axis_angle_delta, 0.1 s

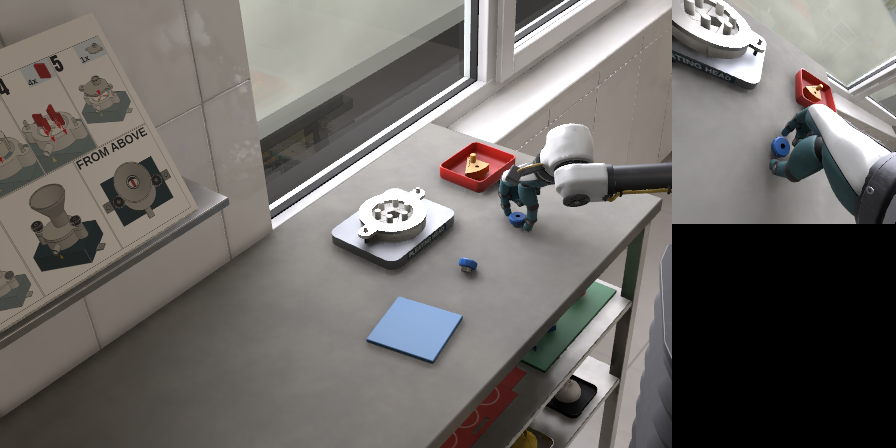R 364 -470 18, 0 0 -100, 69 -72 0, 27, tips 15 18 124, 15 76 125, 6 43 74, -10 40 66, -21 39 60. Base. Camera 272 897 972, 26 -78 -57, -96 -26 -8

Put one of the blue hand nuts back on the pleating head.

position: 0.0 0.0 0.0; gripper: 1.9; thumb: 0.0 0.5 0.0; index: 0.0 -0.5 0.0; middle: 0.0 0.0 0.0; ring: 0.0 0.0 0.0; little: 0.0 0.0 -0.1
base: 0.0 0.0 0.0
